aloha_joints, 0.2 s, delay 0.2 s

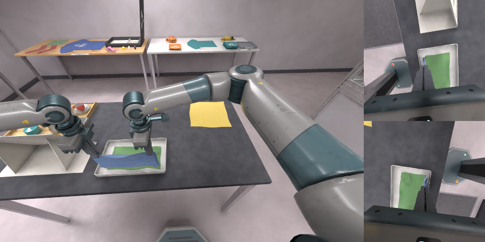R joints 90 1 -96 104 -92 84 13, 458 123 167, 0 0 -100, -100 -1 0, 2. L joints 101 68 -112 129 -94 79 -29, 455 355 166, 0 0 -100, 100 0 0, 2. Torso joints 805. Base. Camera 137 -1 682, 70 -4 -71, -5 -100 0
[1.766, 1.180, -1.947, 2.246, -1.641, 1.371, -0.507, 0.02, 1.565, 0.014, -1.682, 1.816, -1.607, 1.460, 0.225, 0.02, 0.805, 0.000, 0.000, 0.000]

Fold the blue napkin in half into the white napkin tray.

[1.764, 1.173, -1.946, 2.248, -1.641, 1.370, -0.497, 0.02, 1.565, 0.019, -1.682, 1.821, -1.608, 1.460, 0.226, 0.03, 0.805, 0.000, 0.000, 0.000]
